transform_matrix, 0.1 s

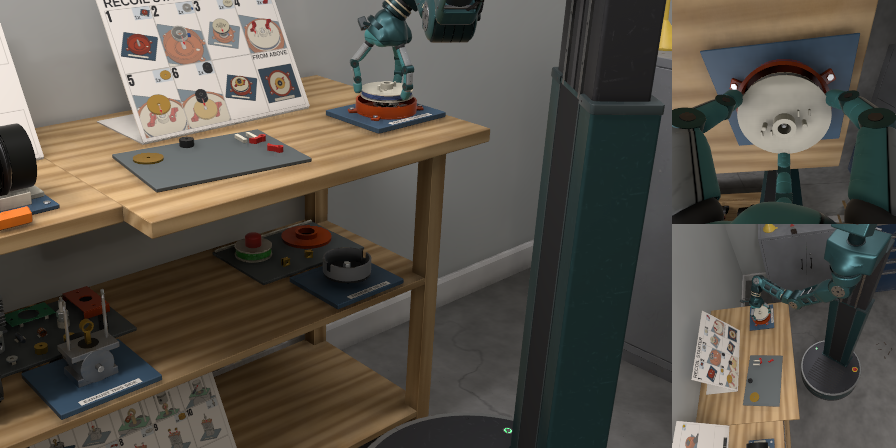R 180 -500 69, 0 0 -100, -100 -6 0, 105, tips 0 -61 153, 53 30 153, -53 31 153. Base. Camera 351 1373 555, -3 -92 -40, -100 3 2
matrix: 0.058 -0.998 -0.004 0.180 -0.998 -0.058 0.000 -0.500 0.000 0.004 -1.000 0.069; gripper: 0.105; thumb: 0.000 -0.061 0.153; index: 0.053 0.030 0.153; middle: -0.053 0.031 0.153
base: 0.000 0.000 0.000

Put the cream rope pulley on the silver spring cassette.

matrix: 0.058 -0.998 -0.004 0.180 -0.998 -0.058 0.000 -0.500 0.000 0.004 -1.000 0.060; gripper: 0.091; thumb: 0.000 -0.048 0.152; index: 0.036 0.022 0.152; middle: -0.036 0.021 0.152
